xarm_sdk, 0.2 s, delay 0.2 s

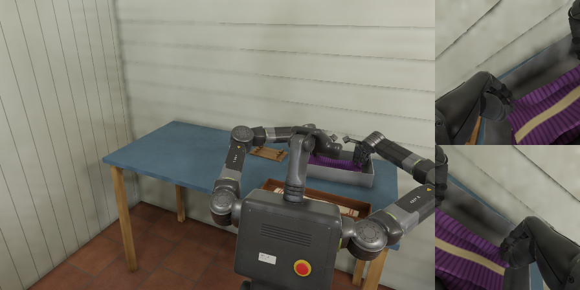R 713 -224 913, 25 9 -96, 97 3 26, 0, tips 17 30 124, 20 46 124, 4 45 124, -12 47 122, -28 49 109. L 715 -43 912, 25 -9 -96, -97 4 -26, 0, tips 16 -36 124, 23 -50 126, 4 -50 124, -12 -46 122, -27 -49 109. Base. Camera -694 -57 1570, 85 32 -42, 35 -94 0
right.set_servo_cartesian([712.6, -224.3, 913.1, 165.0, -4.8, 92.9])
right.set_gripper_position(0)
right.move_thumb(16.7, 30.4, 124.2)
right.move_index(20.3, 46.2, 124.2)
right.move_middle(4.2, 44.8, 124.1)
right.move_ring(-12.3, 47.3, 121.9)
right.move_little(-28.0, 49.2, 109.3)
left.set_servo_cartesian([715.0, -42.6, 912.4, -165.2, -4.6, -93.7])
left.set_gripper_position(0)
left.move_thumb(15.7, -35.8, 123.6)
left.move_index(23.3, -50.2, 125.5)
left.move_middle(3.7, -50.2, 124.0)
left.move_ring(-12.5, -46.4, 121.7)
left.move_little(-27.2, -49.1, 109.4)
base.move(0.0, 0.0, 0.0)

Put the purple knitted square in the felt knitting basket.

right.set_servo_cartesian([737.3, -224.7, 879.2, 167.3, -4.7, 92.7])
right.move_thumb(16.7, 47.6, 119.3)
right.move_index(20.0, 38.5, 120.2)
right.move_middle(4.8, 41.7, 123.2)
right.move_ring(-12.3, 47.4, 122.0)
right.move_little(-27.9, 49.1, 109.4)
left.set_servo_cartesian([738.7, -43.4, 879.1, -167.3, -5.0, -93.5])
left.move_thumb(16.9, -50.7, 117.8)
left.move_index(20.3, -38.6, 120.4)
left.move_middle(4.1, -47.6, 122.4)
left.move_ring(-12.5, -46.5, 121.8)
left.move_little(-28.0, -49.5, 109.3)
